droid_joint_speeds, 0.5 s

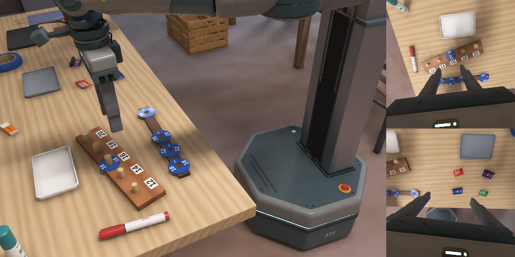R joints 94 12 -84 63 -90 98 -129, 736 -60 1007, 0 0 -100, 0 -100 0, 128. L joints 93 36 -93 63 93 -89 37, 755 335 943, 0 0 -100, 15 -99 0, 60. Torso joints 677. Camera 746 958 1364, -20 -76 -61, -95 30 -5

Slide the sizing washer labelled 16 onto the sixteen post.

done
